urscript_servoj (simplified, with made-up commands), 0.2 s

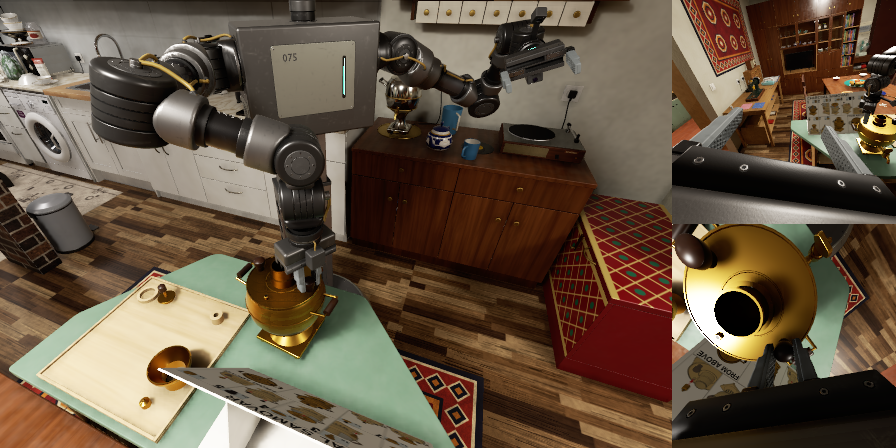R joints 96 20 -112 100 -70 2 154, 512 -156 219, 0 -1 -100, -26 97 -1, 25. L joints 1 62 51 134 -64 10 -105, 445 398 556, 80 -58 -15, -59 -72 -37, 110. Torso joints 873. Base. Camera 956 -260 713, -75 28 -60, 36 93 -1
right: servoj([1.6769, 0.3432, -1.9563, 1.7386, -1.2173, 0.0431, 2.6917])
right: rq_move(198)
left: servoj([0.0114, 1.0828, 0.8858, 2.3429, -1.1104, 0.1801, -1.8309])
left: rq_move(0)
set_torso([0.873])
set_base([0.000, 0.000, 0.0000])

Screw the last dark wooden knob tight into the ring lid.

right: servoj([1.6735, 0.3471, -1.9493, 1.7365, -1.2216, 0.0432, 2.7394])
right: rq_move(205)
left: servoj([0.0119, 1.0835, 0.8861, 2.3443, -1.1102, 0.1799, -1.8289])
set_base([0.000, 0.000, 0.0001])
